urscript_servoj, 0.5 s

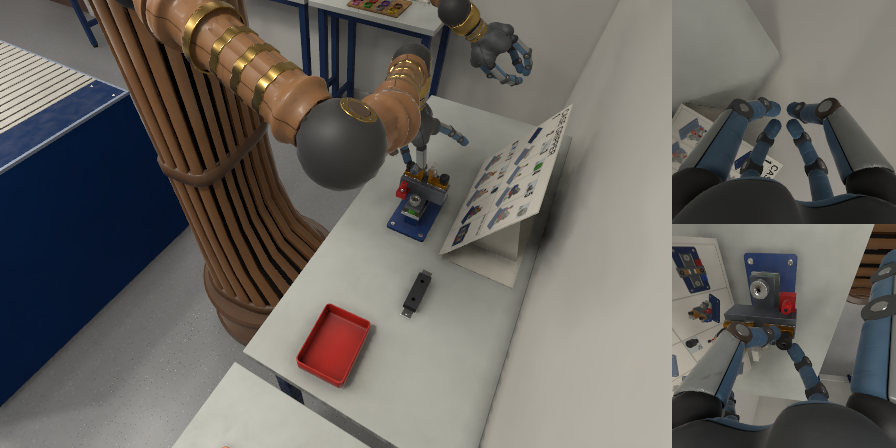R joints 25 80 -111 121 63 -73 -30, 500 44 160, 11 11 -99, -67 74 0, 21, tips 0 -20 179, 141 0 162, 0 21 179, -145 0 157. L joints 84 75 -115 127 9 -67 -27, 674 459 238, 75 27 -60, -11 95 29, 19, tips 0 19 179, 20 0 179, 0 -19 179, -19 0 179. Torso joints 504. Base. Camera 654 -721 845, -27 57 -78, 90 43 0
servoj([0.4310, 1.4034, -1.9339, 2.1100, 1.0914, -1.2708, -0.5258]) # right
rq_move(228) # right
set_thumb([0.000, -0.020, 0.179]) # right
set_index([0.141, 0.000, 0.162]) # right
set_middle([0.000, 0.021, 0.179]) # right
set_ring([-0.145, 0.000, 0.157]) # right
servoj([1.4615, 1.3053, -2.0003, 2.2158, 0.1576, -1.1751, -0.4705]) # left
rq_move(230) # left
set_thumb([0.000, 0.019, 0.179]) # left
set_index([0.020, 0.000, 0.179]) # left
set_middle([0.000, -0.019, 0.179]) # left
set_ring([-0.019, 0.000, 0.179]) # left
set_torso([0.504])
set_base([0.000, 0.000, 0.0000])

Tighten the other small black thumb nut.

servoj([0.4193, 1.3493, -1.8999, 2.1049, 1.0526, -1.3742, -0.2030]) # right
rq_move(250) # right
set_thumb([0.000, -0.011, 0.174]) # right
set_index([0.135, 0.000, 0.167]) # right
set_middle([-0.001, 0.006, 0.171]) # right
set_ring([-0.137, 0.000, 0.164]) # right
set_thumb([0.000, 0.020, 0.179]) # left
set_index([0.020, 0.001, 0.179]) # left
set_middle([0.000, -0.020, 0.179]) # left
